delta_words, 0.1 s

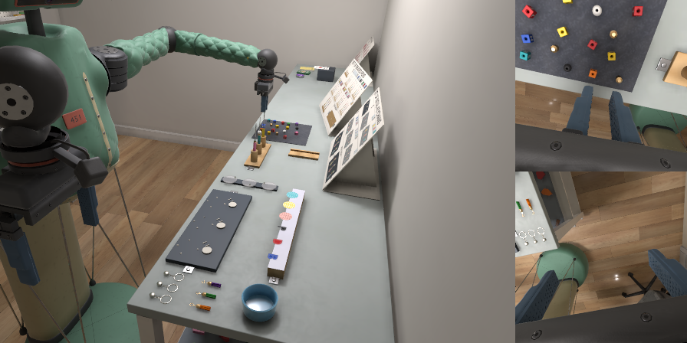R -244 334 387, 0 100 0, -23 0 -97, 110. L 53 548 1566, 0 100 0, -24 0 -97, 22. Base. Camera 1526, 2 48 87, 100 -4 0

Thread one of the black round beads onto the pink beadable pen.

R right 0 L right 4 down 37 away 38 tipaway 0 B500500500
